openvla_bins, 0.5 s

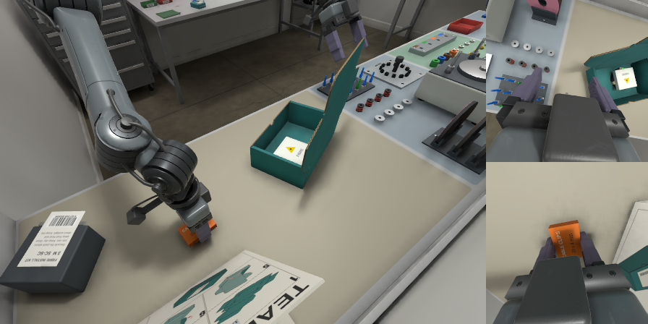R -104 146 521, 6 66 75, 65 54 -53, 50. L 302 -313 639, 43 87 22, -79 49 -37, 94. Camera 496, -5 -66 -75

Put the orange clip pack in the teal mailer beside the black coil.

127 103 100 129 134 135 127 128 128 128 128 128 128 254
